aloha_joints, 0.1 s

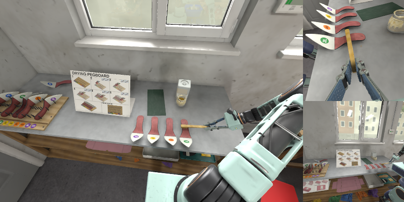R joints 48 66 6 84 31 67 21, 437 -179 45, 4 72 -69, 100 3 9, 13. Torso joints 409. Base. Head 6 49. Camera -2 144 763, 66 7 -75, 10 -99 0
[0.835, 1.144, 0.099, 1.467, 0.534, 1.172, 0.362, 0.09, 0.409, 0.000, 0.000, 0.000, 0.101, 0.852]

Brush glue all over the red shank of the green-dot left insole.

[0.844, 1.160, 0.092, 1.428, 0.526, 1.197, 0.364, 0.07, 0.409, 0.000, 0.000, 0.000, 0.098, 0.850]
